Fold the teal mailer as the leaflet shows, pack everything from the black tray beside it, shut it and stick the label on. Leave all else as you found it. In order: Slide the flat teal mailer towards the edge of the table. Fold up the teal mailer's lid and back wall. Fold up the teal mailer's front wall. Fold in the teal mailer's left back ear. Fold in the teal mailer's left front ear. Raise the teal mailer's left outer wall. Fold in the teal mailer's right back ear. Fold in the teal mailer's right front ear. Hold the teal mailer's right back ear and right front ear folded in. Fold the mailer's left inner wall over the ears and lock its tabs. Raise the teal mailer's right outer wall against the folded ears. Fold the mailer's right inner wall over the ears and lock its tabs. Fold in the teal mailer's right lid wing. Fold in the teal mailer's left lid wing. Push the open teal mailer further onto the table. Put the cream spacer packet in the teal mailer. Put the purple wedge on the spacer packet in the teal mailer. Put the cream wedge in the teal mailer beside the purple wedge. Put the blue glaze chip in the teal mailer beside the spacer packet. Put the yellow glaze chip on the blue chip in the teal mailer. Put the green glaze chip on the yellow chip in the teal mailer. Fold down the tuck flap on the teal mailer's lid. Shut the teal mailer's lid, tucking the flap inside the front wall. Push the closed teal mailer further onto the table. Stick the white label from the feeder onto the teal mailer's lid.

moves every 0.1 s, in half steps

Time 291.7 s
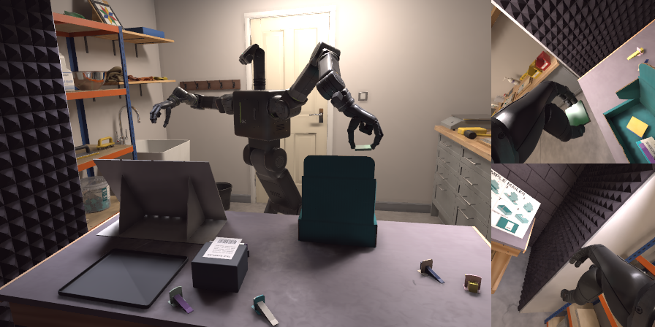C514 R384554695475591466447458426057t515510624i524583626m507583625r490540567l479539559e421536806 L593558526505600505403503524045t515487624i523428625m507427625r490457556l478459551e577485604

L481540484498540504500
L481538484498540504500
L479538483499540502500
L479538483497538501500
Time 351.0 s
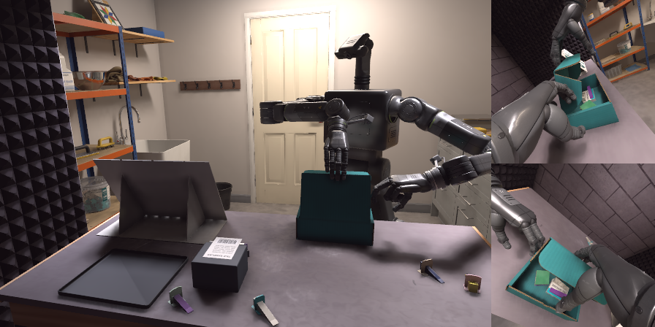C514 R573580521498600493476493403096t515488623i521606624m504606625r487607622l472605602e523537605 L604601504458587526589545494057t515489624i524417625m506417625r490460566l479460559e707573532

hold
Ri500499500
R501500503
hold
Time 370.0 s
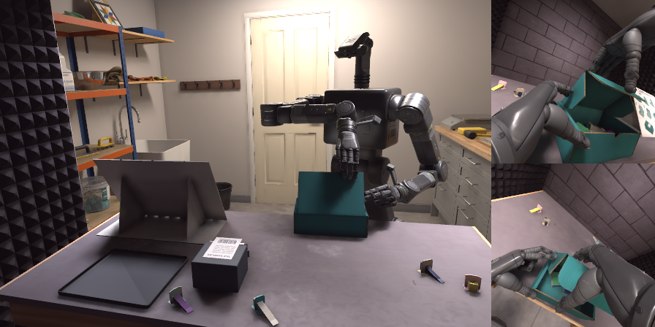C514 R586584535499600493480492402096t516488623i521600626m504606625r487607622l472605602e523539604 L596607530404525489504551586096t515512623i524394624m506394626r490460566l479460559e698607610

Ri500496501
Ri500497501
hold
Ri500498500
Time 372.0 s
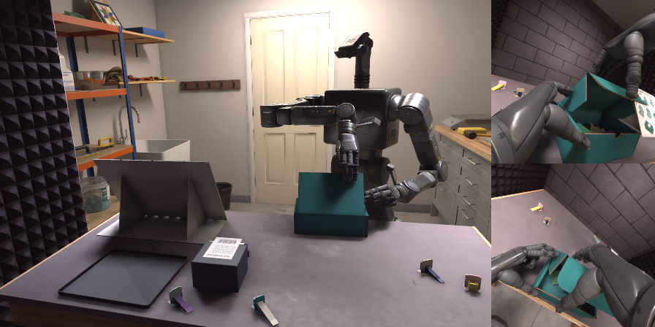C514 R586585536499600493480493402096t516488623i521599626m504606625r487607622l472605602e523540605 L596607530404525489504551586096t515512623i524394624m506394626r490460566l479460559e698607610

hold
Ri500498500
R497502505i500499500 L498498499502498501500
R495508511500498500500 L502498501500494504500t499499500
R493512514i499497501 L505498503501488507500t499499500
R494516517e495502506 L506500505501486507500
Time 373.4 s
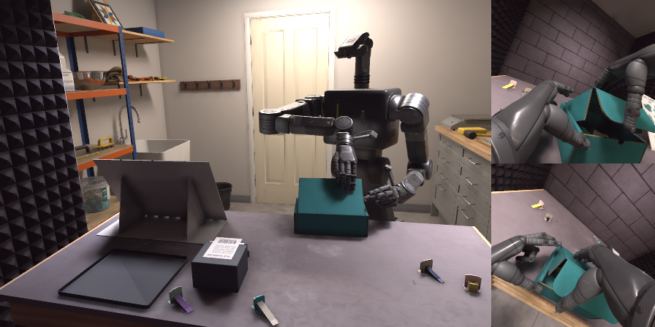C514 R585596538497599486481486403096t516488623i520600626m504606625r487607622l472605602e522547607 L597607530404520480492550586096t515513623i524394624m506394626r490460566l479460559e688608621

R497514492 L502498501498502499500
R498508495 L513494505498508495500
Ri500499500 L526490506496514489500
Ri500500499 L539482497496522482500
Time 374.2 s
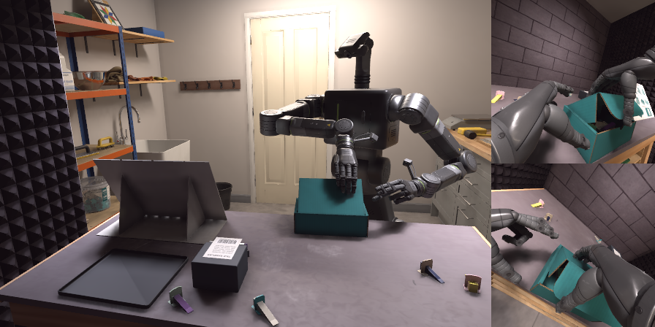C514 R585598536497599486481486403096t516488623i521602625m504606625r487607622l472605602e522548606 L607603528407537503524554581096t515512623i524394624m506394626r490460566l479460559e719595592

Ri500495502 L504490462493532474500
Ri500494502 L500492460492534476500
Ri500494502 L501494458492534476500e516426380
Ri500494501 L500492460492534476500
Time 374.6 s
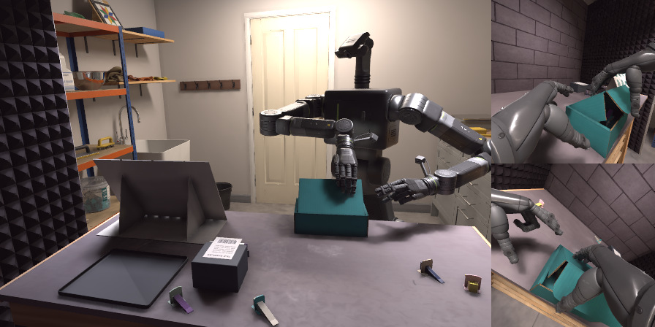C514 R585598536497599486481486403096t516488623i521600626m504606625r487607622l472605602e522548607 L609602521417553520550551570096t515512623i524394624m506394626r490460566l479460559e726580566

Ri500494501 L499492462493532474500
L498492463493532474500
Ri500494501 L498494463492532476500e477442417
L498494463492534476500e469458428
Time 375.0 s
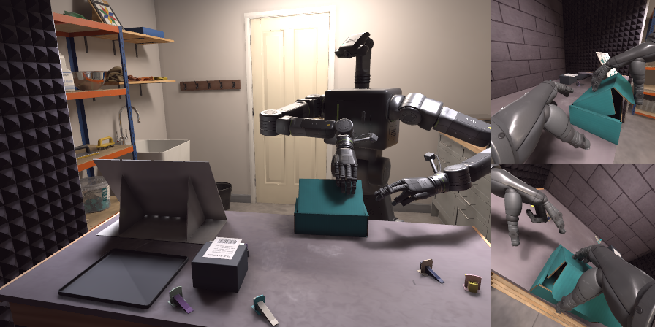C514 R585598536497599486481486403096t516488623i521598626m504606625r487607622l472605602e522548607 L609602515431565533570545556096t515512623i524394624m506394626r490460566l479460559e724566547

R498500504 L499494462492534476500
Rt499500500i500495501 L499492462493534474500e460472437
L501494462493532474500e455496448
L501492462490532475500
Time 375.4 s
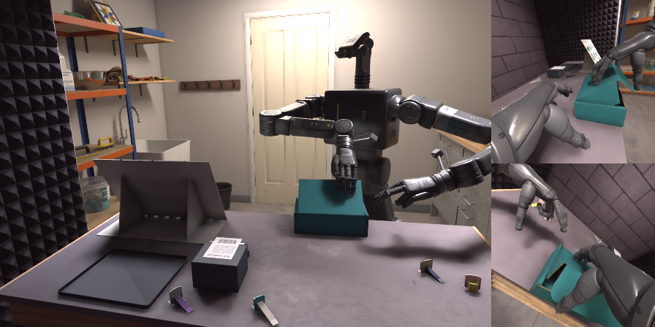C514 R585598536497599486481486403096t515487623i521597626m504606625r487607622l472605602e522548607 L610602506455578544589532533096t515512623i524394624m506394626r490460566l479460559e716561534

L498492463492532476500
L497492465492534476500
L497492467492534476500
L497492467490534475500
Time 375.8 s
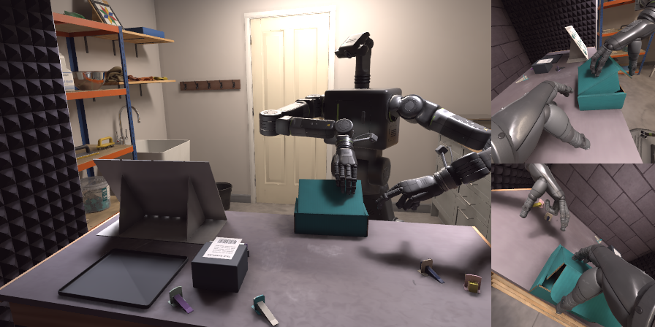C514 R585598536497599486481486403096t515487623i521596626m504606625r487607622l472605602e522548607 L611602500476585547597520514096t515512623i524394624m506394626r490460566l479460559e704566526

Ri499497501 L497494467490534475500
L493498465492534476500
L482504469493530479500
Ri499498500 L455520482495520484500
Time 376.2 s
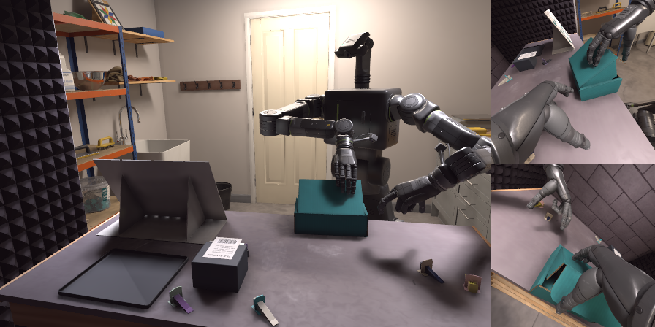C514 R585598536497599486481486403096t515487623i521596627m504606625r487607622l472605602e522548607 L611602493501589545599504490096t515512623i524394624m506394626r490460566l479460559e687569518

Ri500499500 L432536497496510491500
L417550514
Ri499500500 L422552526
Ri499500500 L447538534
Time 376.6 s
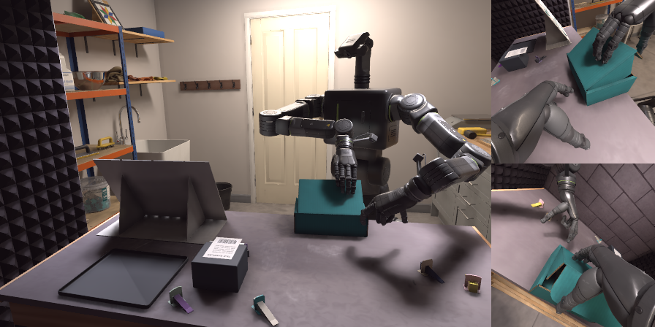C514 R585598536497599486481486403096t515487623i521597627m504606625r487607622l472605602e522548607 L596611493509590543599498483096t515512623i524394624m506394626r490460566l479460559e672573517

L476522535
L497506532
Ri501500500 L504500527
L503496517
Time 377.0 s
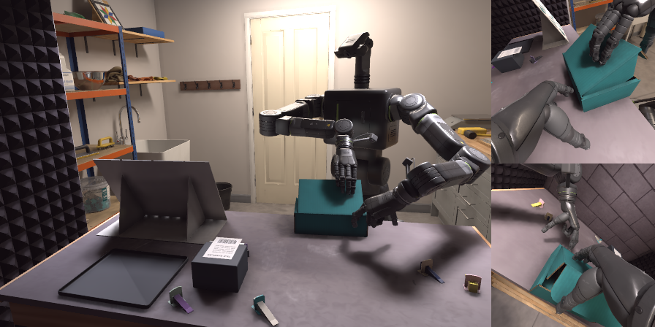C514 R585598536497599487481486403096t515487623i520598626m504606625r487607622l472605602e522548607 L594614498509590543599498484096t515512623i524394624m506394626r490460566l479460559e673576518

Ri501500500 L500496509
hold
Ri500501500
Rt501501500
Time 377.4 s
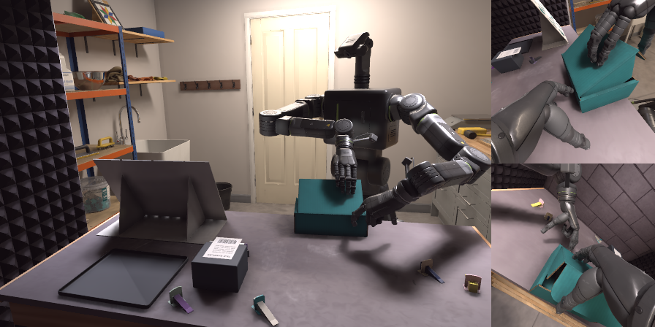C514 R585598536497599487481486403096t515487623i521599626m504606625r487607622l472605602e522548607 L594614499509590543599498484096t515512623i524394624m506394626r490460566l479460559e674576518

hold
Ri500501499
Ri500501499 L503498504
hold
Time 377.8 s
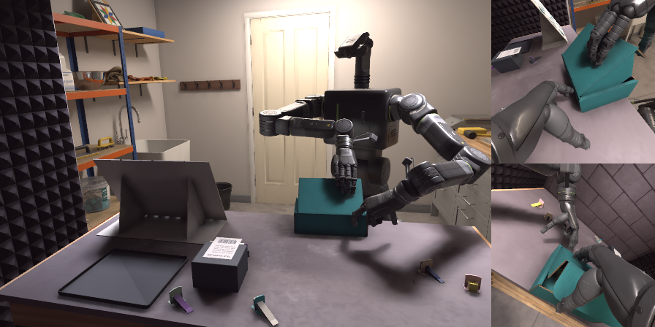C514 R585598536497599486481486403096t516488623i521602625m504606625r487607622l472605602e522548607 L594614499509590543599498484096t515512623i524394624m506394626r490460566l479460559e674576518

Ri500498501
Ri500496501
Ri500495502
Ri500494502
Ri500494502
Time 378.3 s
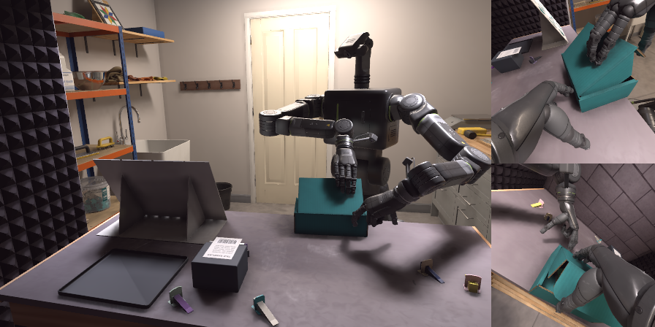C514 R585598536497599486481486403096t516488623i521601626m504606625r487607622l472605602e522548607 L594614499509590543599498484096t515512623i524394624m506394626r490460566l479460559e674576518

Ri500497500
Rt499500500
Ri500499500
Ri500496501
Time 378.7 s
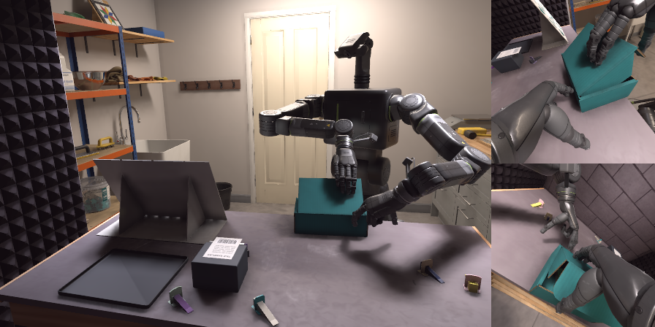C514 R585598536497599486481486403096t515487623i521601625m504606625r487607622l472605602e522548607 L594614499509590543599498484096t515512623i524394624m506394626r490460566l479460559e674576518

Ri500495502
Ri500494502
hold
Ri500497500
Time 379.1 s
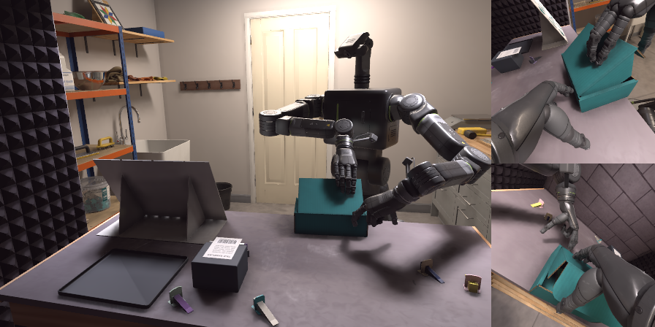C514 R585598536497599486481486403096t515487623i521600626m504606625r487607622l472605602e522548607 L594614499509590543599498484096t515512623i524394624m506394626r490460566l479460559e674576518

Ri500498500
Ri500499500
Rt501501500i500496501
hold
Ri500495501
hold
Ri500495502
R500500504496500500500t500508502i500498501m500495500r500495500l500497502
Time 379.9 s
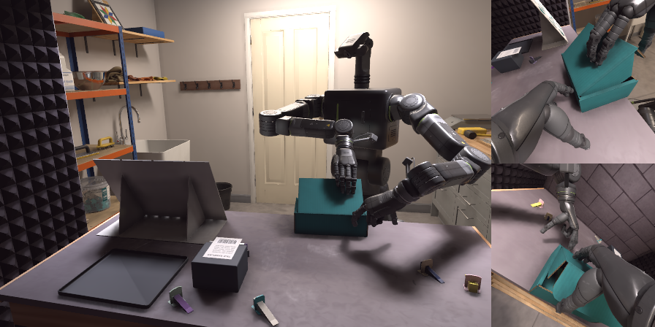C514 R585598536497599486481486403096t515488622i521600626m504606625r487607622l472605602e522548607 L594614499509590543599498484096t515512623i524394624m506394626r490460566l479460559e674576518

R499502506486500502500i500499500m500490500r500490500l500493504
R499504506478500504500t500507502i500502500m500488500r500488500l500491505e494512508
R498506504477498506500m500494500r500488500l501492504
R499506502480498504500t500511502i500497501m500500501r500498500l500498501
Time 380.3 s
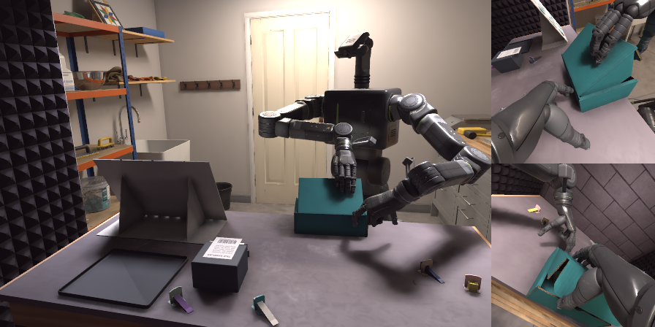C514 R585599536495597476481476405091t515494624i521601625m504598625r487596622l472597606e521550608 L594614499509590543599498484096t515512623i524394624m506394626r490460566l479460559e674576518

R498508499483500503500m500502500
R499508497486502502500i500496501m500501500
R498508495486500502500i500497500m500497500r500498500
R498508495486500502500t500504500i500496500m500498500r500496500
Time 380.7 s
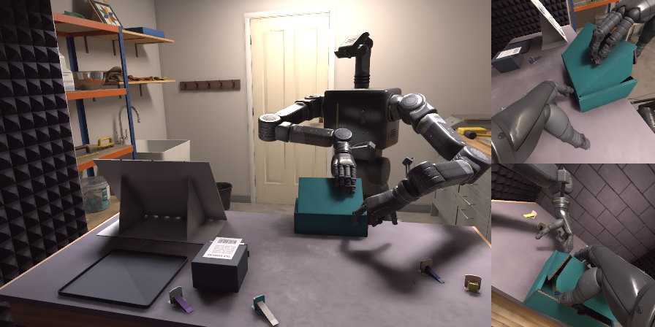C514 R585600534493593464482464408082t515502626i521598626m504599625r487596621l472596606e521554609 L594614499509590543599498484096t515512623i524394624m506394626r490460566l479460559e674576518

R497508496487500504500t500505500i500496501
R498506499487500503500t500507500i500495501m500498500r500496501l500499500
R498504499490500502500t500507500i500494501m500497500r500496501l500498501
R498504499496500500500t500507500i500494500r500496500
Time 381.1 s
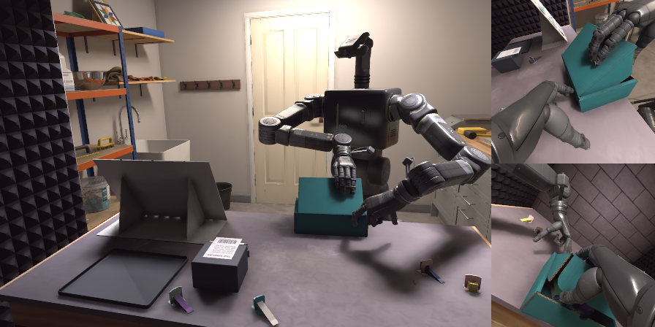C514 R584601533492590456483456412075t515506625i521595627m504596625r487593622l472595607e521557610 L594614499509590543599498484096t515512623i524394624m506394626r490460566l479460559e674576518

R499506497503500499500t500508500i500493500m500497500r501496500l500498501
R498510499511500496500t500510499i500492500m500496500r500495500e504490493
R499512502520500496500t500512499i500491500m500495500r500494500l501498501
R499516502525500495500t500513499i500489500m500494500l501498501
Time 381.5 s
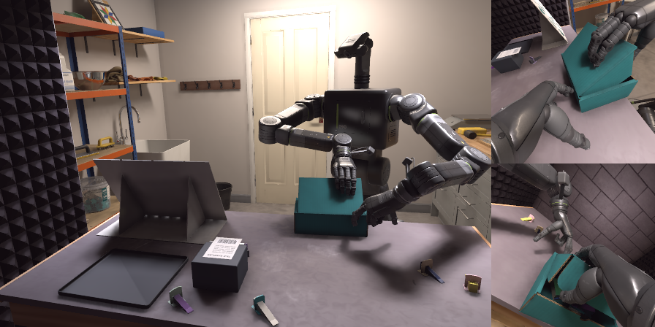C514 R584602533493591460483459410070t515508625i521593626m504594625r487591621l472593608e521555609 L594614499509590543599498484096t515512623i524394624m506394626r490460566l479460559e674576518

R498518504530500495500t500515498i500487500m500493500r500493500l500497501
R498510504530500495500t500509499i500492500m500493500r500497500l500493501
R500508504530500495500t500502499i500496500m500496500l500494501
R500508504525500495500t500499500i500498500m500497500r500499500l500497500
